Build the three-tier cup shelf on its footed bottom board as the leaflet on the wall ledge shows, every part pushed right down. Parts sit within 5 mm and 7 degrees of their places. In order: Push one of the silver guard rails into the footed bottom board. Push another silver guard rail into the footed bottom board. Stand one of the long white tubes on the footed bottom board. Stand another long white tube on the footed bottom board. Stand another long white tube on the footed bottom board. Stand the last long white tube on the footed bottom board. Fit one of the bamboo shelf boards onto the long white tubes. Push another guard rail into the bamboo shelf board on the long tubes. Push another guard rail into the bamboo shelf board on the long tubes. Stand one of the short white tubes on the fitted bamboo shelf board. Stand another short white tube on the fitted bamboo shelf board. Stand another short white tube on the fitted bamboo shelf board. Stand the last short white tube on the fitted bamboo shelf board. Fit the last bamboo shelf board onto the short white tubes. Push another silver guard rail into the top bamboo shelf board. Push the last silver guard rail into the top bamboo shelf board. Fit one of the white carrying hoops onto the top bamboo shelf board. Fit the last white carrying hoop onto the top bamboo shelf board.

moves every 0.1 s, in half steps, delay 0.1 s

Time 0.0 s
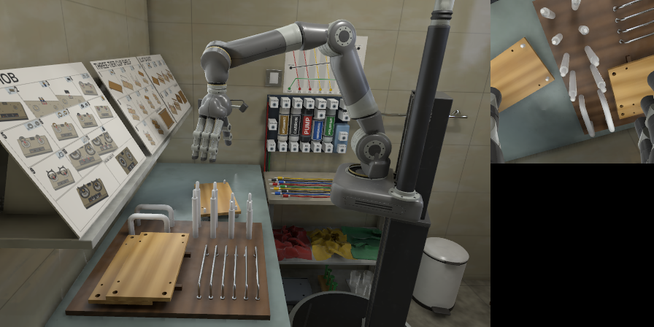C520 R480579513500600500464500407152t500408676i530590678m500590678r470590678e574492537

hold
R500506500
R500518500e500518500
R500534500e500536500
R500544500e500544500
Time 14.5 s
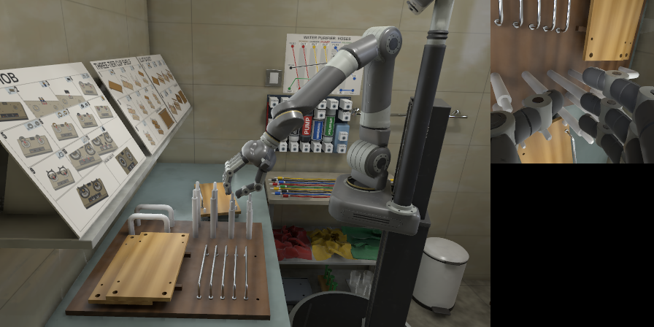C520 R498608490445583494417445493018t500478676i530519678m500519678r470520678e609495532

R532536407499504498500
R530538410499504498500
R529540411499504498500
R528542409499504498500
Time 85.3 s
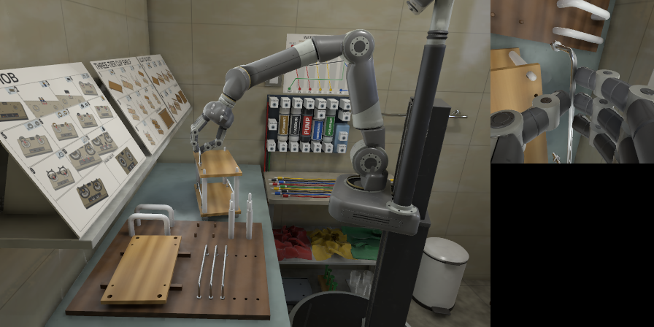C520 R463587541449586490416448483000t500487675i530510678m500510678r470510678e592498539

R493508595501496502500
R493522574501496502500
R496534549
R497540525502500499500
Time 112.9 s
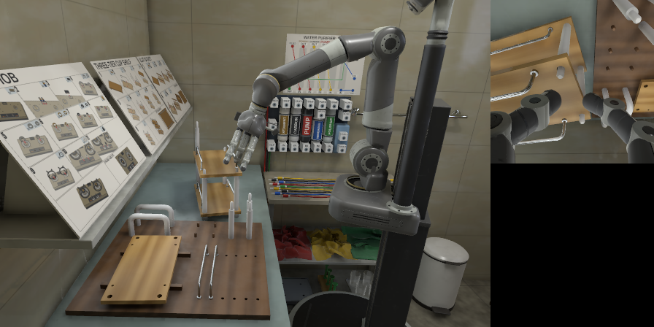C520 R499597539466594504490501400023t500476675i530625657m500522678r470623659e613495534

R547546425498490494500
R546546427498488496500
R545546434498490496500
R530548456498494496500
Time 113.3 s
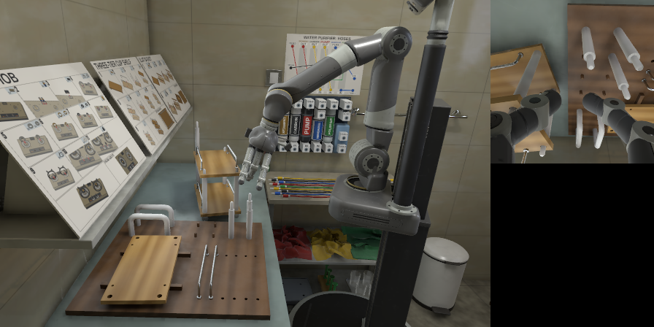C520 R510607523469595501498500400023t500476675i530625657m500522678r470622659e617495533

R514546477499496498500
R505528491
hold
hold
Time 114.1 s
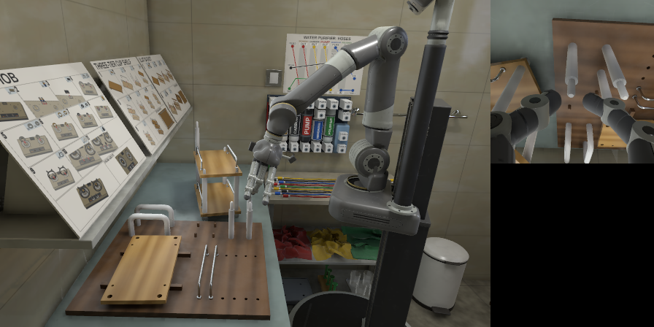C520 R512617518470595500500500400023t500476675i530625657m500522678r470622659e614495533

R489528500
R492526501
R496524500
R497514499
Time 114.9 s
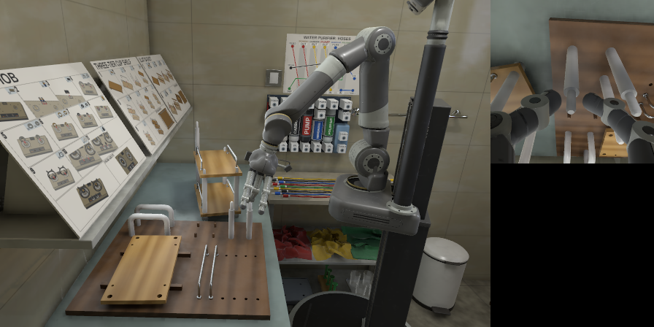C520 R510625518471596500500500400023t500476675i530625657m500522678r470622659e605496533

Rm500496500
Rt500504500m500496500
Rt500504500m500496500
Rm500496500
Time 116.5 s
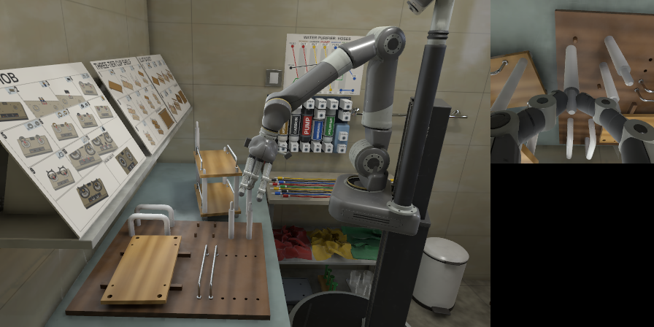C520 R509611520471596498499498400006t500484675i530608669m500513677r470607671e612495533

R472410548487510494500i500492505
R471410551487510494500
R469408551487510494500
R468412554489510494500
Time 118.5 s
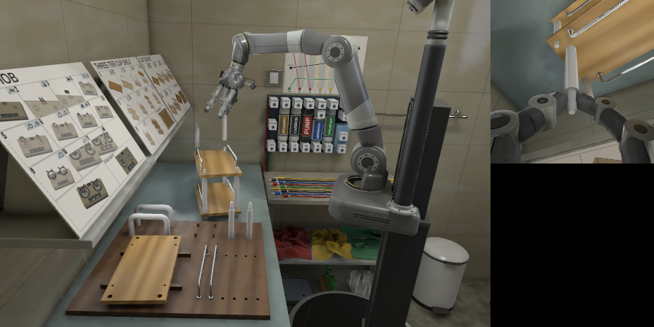C520 R481566608473596504461493408006t500484675i530599675m500513677r470608671e583502551

R501540513505502502500
R500526500
R501508497
hold
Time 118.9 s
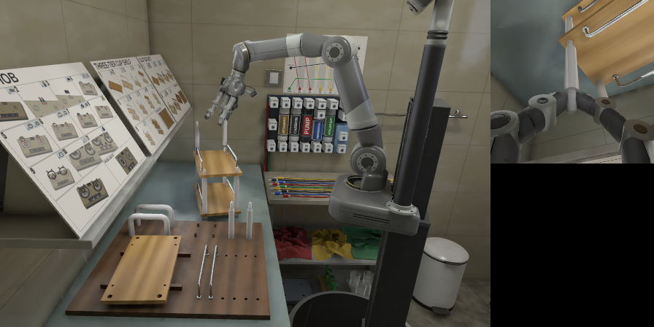C520 R481573611472596508460496409006t500484675i530599675m500513677r470608671e583502551

hold
R499510498502500499500
R501518497
R501522497502500499500
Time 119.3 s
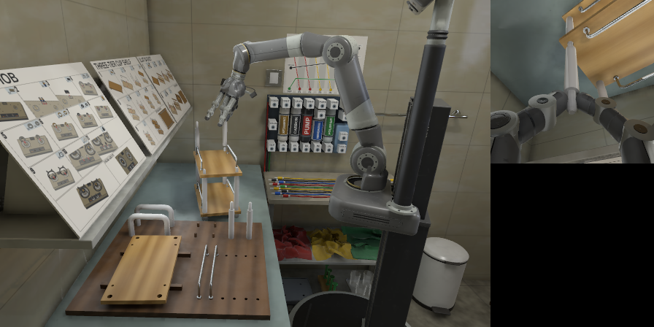C520 R481575611472596509459496409006t500484675i530599675m500513677r470608671e583502551

R500524500
R500524500
R500522500
R500512500
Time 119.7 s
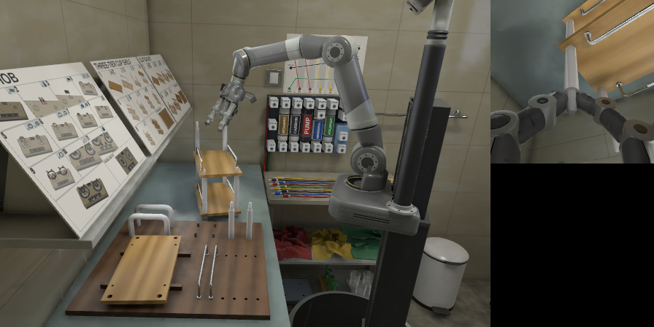C520 R481580611472596509459497409006t500484675i530599675m500513677r470608671e583502551

hold
R500504500
hold
Rt500506498m500491497
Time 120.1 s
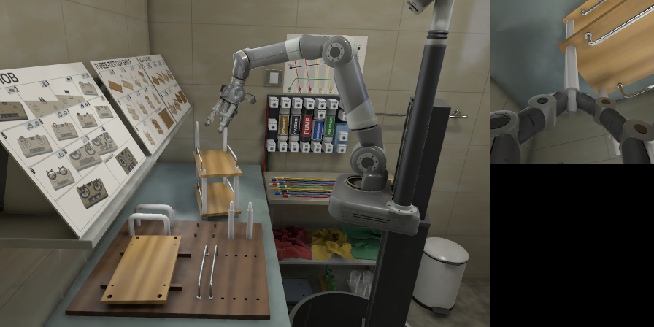C520 R481581611472596509460497409006t500484675i530599675m500513677r470608671e583502551

Rt500502499m500497499
R500502500t500499500m500501500
Rt500498500m500502500
Rt500496500m500503500
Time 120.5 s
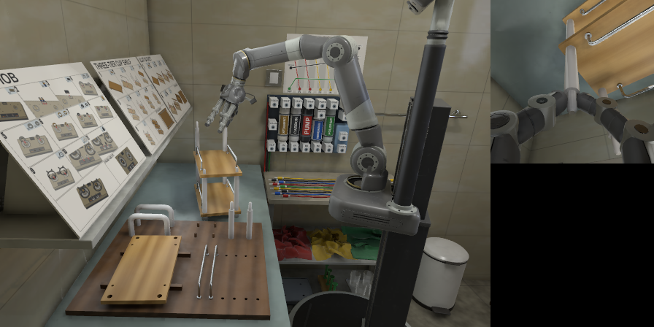C520 R481580611472596509459497409008t500483675i530599675m500514678r470608671e583502551

R500500500t500496500m500504500
R500494500t500494500i500512492m500506500r500508494
R501468497i500518488m500506500r500507495
R504444488500498500500t500497501i500519487r500513490
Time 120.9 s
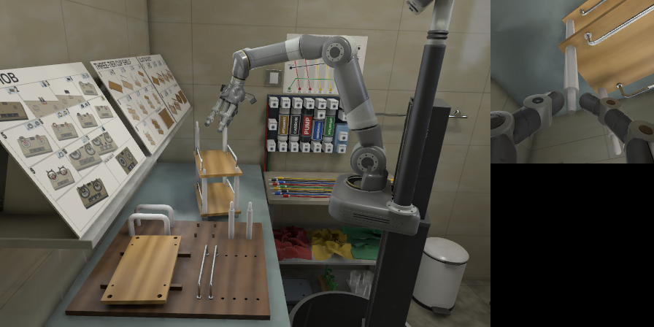C520 R481580611472596509459497409018t500478675i530605671m500519677r470610669e582502551

R514450455500494500500i500514490
R520476423501492497500i500508493r500506495
R518504406500490496500i500504496r500505495
R513522400500488496500i500503497r500504496
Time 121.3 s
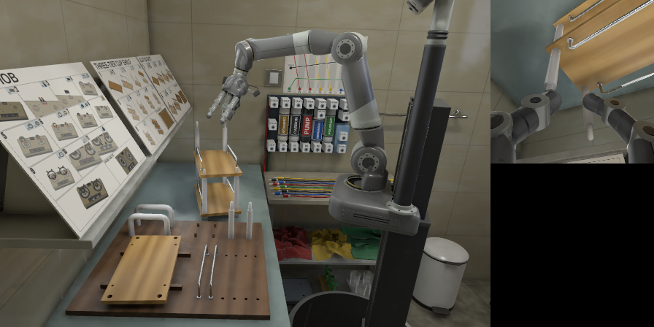C520 R484571599472596508464498407023t500476676i530622659m500522678r470620661e589499547

R510534401500488496500r500504496
R508536402498490496500
R506538403498490496500
R504540403499488498500
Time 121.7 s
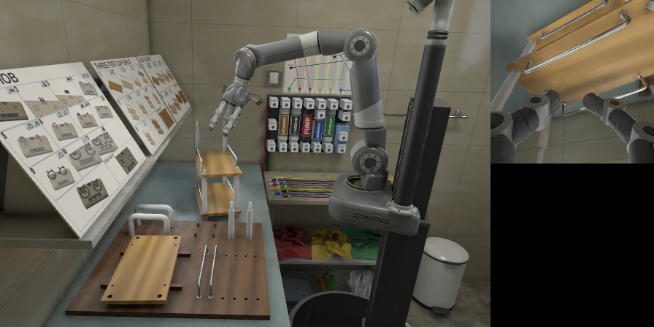C520 R487579577474596506472499404023t500476676i530624657m500522678r470624657e596497541

R504540403499488498500r500501500
R507538405498490496500
R507540405498490496500
R507542405499490498500
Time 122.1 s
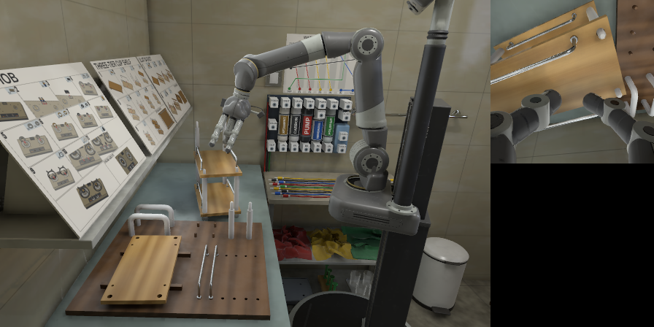C520 R488588555476597504480499402023t500476676i530624657m500522678r470625656e599496538

R508540404499488498500
R510538403499488498500
R513538404499490498500
R515538403500490496500
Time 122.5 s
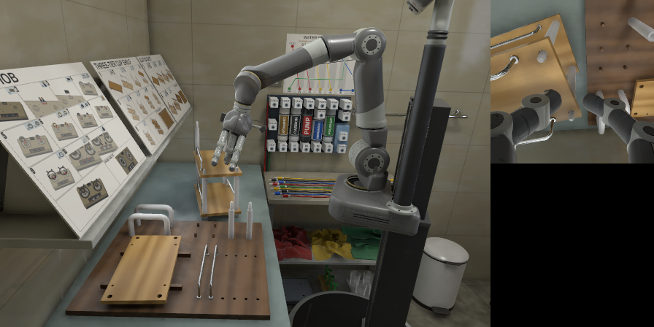C520 R490597533477597502488500401023t500476676i530624657m500522678r470625657e599496535

R517538404500488496500
R520538406499488498500
R521536407497490499500
R520538412499490498500
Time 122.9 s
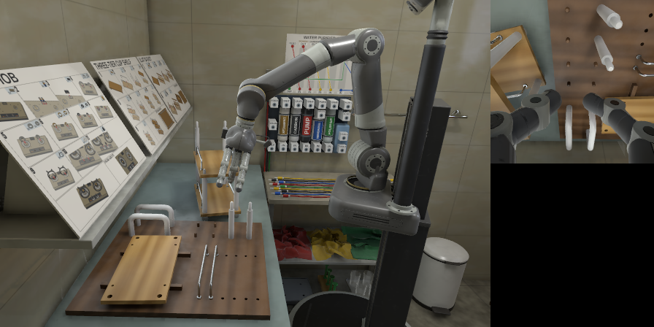C520 R494605512479598501496500400023t500476676i530624657m500522678r470625657e596497533

R514544438499492498500
R508544467
R503526490
R501508497
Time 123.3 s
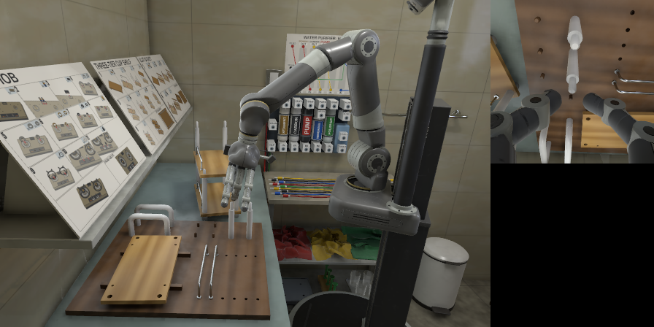C520 R496615500480598500501500400023t500476676i530624657m500522678r470625657e591498530

hold
hold
R494514502
R493528503
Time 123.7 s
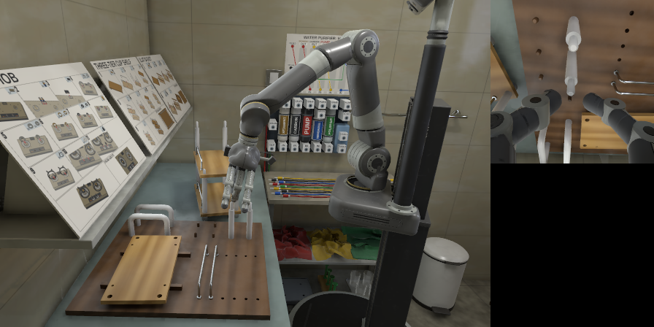C520 R496615500480598500501500400023t500476676i530624657m500522678r470625657e591498530

R492532501
R494528500
R496526500
R496524500
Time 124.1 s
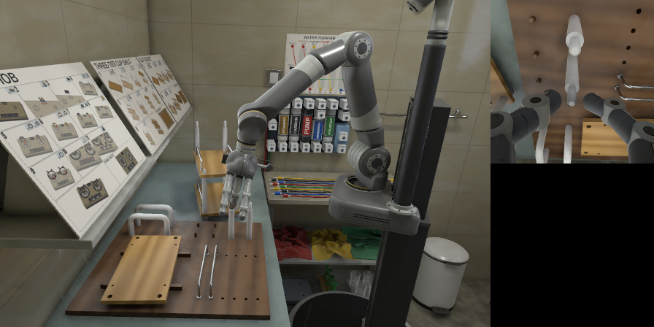C520 R495622500480598500500500400023t500476676i530624657m500522678r470625657e586500529

R498514501
hold
hold
hold
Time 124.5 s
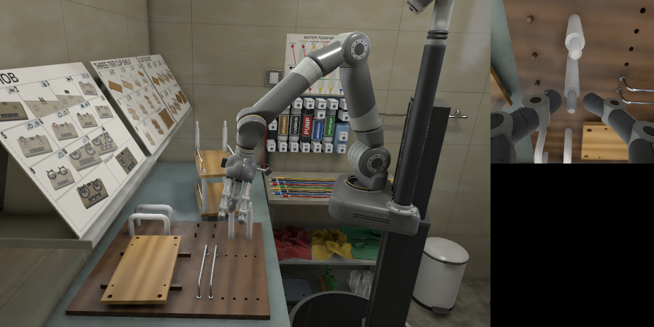C520 R494625500480598500501500400023t500476676i530624657m500522678r470625657e584500529

Rt500505500m500497501
Rm500496501
Rt500506500m500496500
Rt500506500m500494500
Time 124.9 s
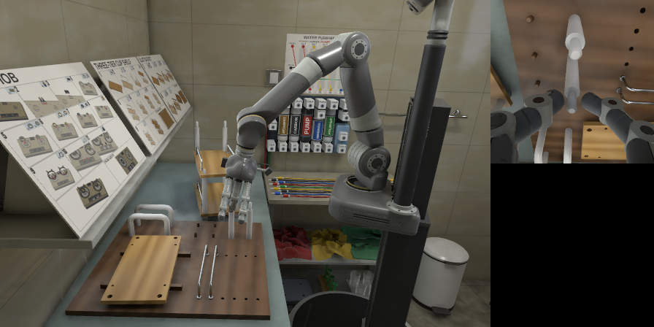C520 R494625500480598500501500400017t500479676i530624657m500520678r470625657e584500529

Rt500505500m500494500
Rt500506500m500495500
Rt500501500m500498500
Rt500504498i500499501m500494497r500499501
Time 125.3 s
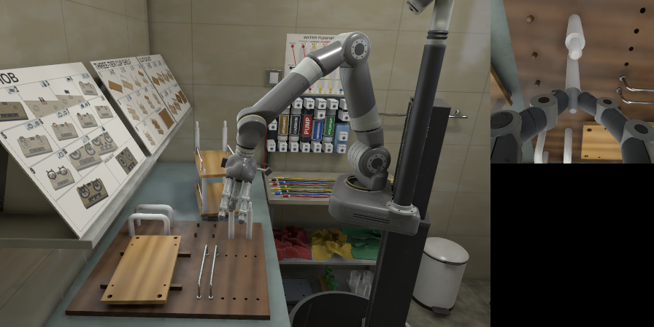C520 R494625500480598500501500400008t500484676i530624657m500516679r470625657e584500529

Rt500507497i500494505m500488495r500495504
Rt500510496i500493506m500484493r500492506
R500496500t500509496i500492506r500493506
R500474500t500510496i500492506r500492506
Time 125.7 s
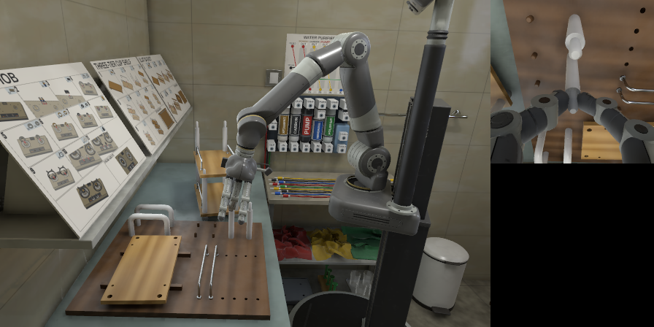C520 R494625500480598500501500400006t500485676i530619662m500514678r470618662e584500529

R497448503i500492506r500492506
R490430513t500509496i500492505r500492506
R479426523i500492505r500492505
R467426537i500492505r500492505
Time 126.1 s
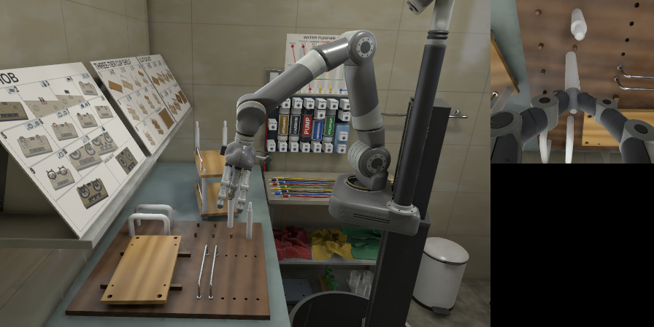C520 R493613502480598500501500400005t500485676i530609669m500514678r470610669e589499530

R462426544497500499500i500492505
R459426547i500492504r500495503
R456428550i500493504r500496502
R455432553i500494503
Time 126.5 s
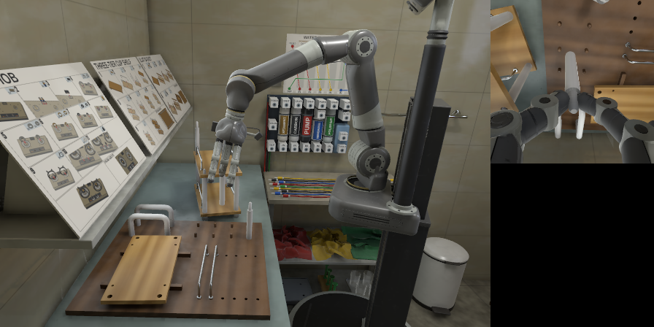C520 R484596512480598498501498400005t500486676i530599674m500514678r470602673e590498533

R455434553498500501500
R459432553r500497501
R462432556
R463434558499500498500r500497501
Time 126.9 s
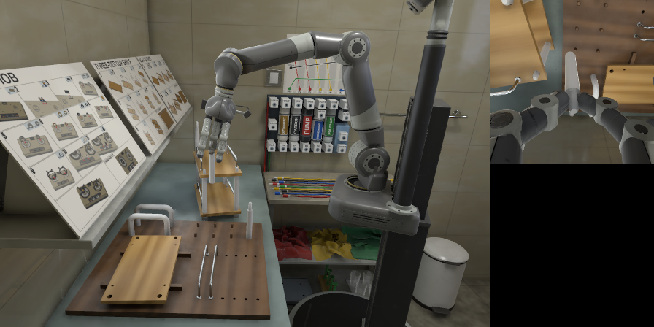C520 R475580524480598497501497400005t500486676i530595676m500514678r470598675e587499535

R466438559497500499500r500497501
R471454555
R478478548e478508505
R487510527500502500500
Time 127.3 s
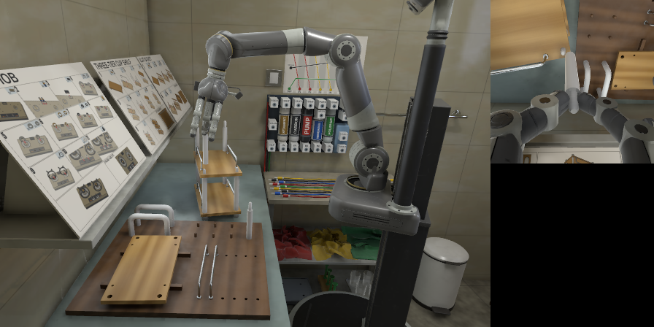C520 R468569536480598496501496400005t500486675i530595676m500514678r470595676e581501538

R494530507
R500522500
hold
hold
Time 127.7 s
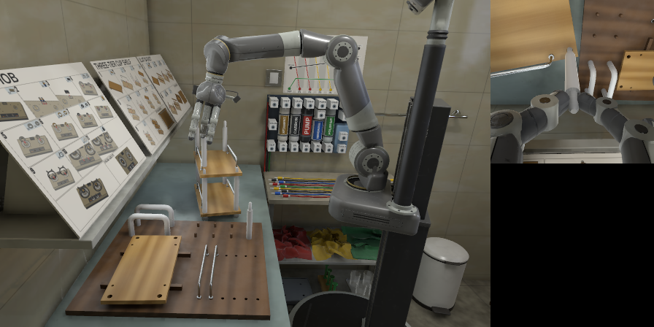C520 R467573538481598496501496400005t500486675i530595676m500514678r470595676e579502538

R501510502
R502520504498500501500
R501524502
R500522500
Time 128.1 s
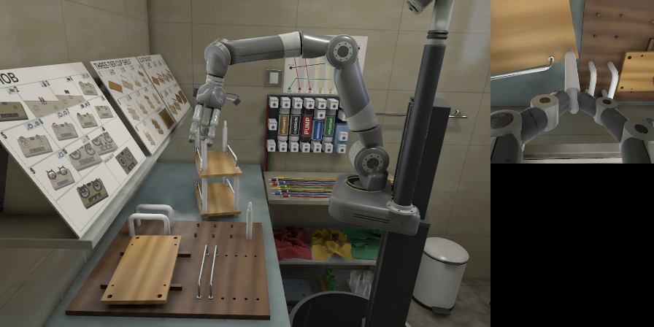C520 R467576539480598495501495400005t500486675i530595676m500514678r470595676e579502538

R502524499
R501522502
R501512502
hold
